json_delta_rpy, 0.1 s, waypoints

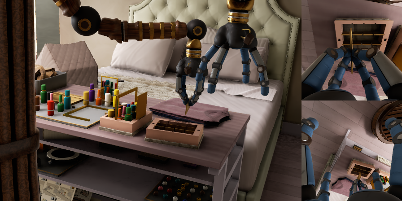R 414 -502 326, 0 0 -100, 0 100 0, 195, tips 0 -110 179, 109 0 179, 0 109 179, -109 0 179. L 626 -227 170, 0 1 -100, -94 35 0, 2, tips 0 11 178, 11 -2 179, 1 -11 179, -10 1 177. Base. Camera -594 -1002 553, 76 60 -26, 63 -77 6

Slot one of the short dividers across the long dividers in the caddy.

{"right": {"position": {"x": 0.2, "y": 0.1, "z": 0.0}, "thumb": {"thumb_x": 0.0, "thumb_y": 0.1, "thumb_z": 0.0}, "middle": {"middle_x": 0.0, "middle_y": -0.1, "middle_z": 0.0}}, "left": {"position": {"x": 0.3, "y": 2.8, "z": -62.0}, "rotation": {"roll": -0.5, "pitch": -0.3, "yaw": 0.2}, "grip": 0.00, "thumb": {"thumb_x": 2.0, "thumb_y": -29.0, "thumb_z": -21.9}, "index": {"index_x": -43.0, "index_y": 7.0, "index_z": -37.0}, "middle": {"middle_x": -0.3, "middle_y": 42.0, "middle_z": -36.0}, "ring": {"ring_x": 35.0, "ring_y": -6.3, "ring_z": -29.0}}, "base": {"forward": 0.1, "left": -0.2, "turn_left": 0.0}}
